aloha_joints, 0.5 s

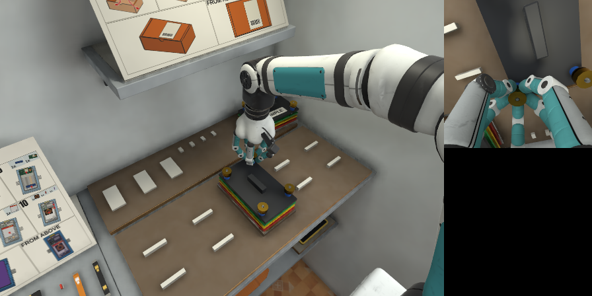R joints 8 11 103 0 66 -25, 546 -65 107, 0 0 -100, 95 30 0, 19, tips 0 -17 145, 15 -5 146, 9 14 146, -11 15 145, -17 -6 146. Torso joints 534. Base. Camera 186 309 648, 57 -42 -70, -60 -80 -1
[0.135, 0.194, 1.802, -0.003, 1.148, -0.442, 0.12, 0.000, -0.017, 0.145, 0.015, -0.005, 0.146, 0.009, 0.014, 0.146, -0.011, 0.015, 0.145, -0.017, -0.006, 0.146, 0.534, 0.000, 0.000, 0.000]

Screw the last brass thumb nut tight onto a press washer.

[0.138, 0.196, 1.800, -0.003, 1.149, 0.588, 0.02, 0.000, -0.001, 0.136, -0.007, 0.004, 0.131, -0.005, -0.007, 0.130, 0.000, -0.005, 0.132, 0.006, 0.001, 0.131, 0.534, 0.000, 0.000, 0.000]
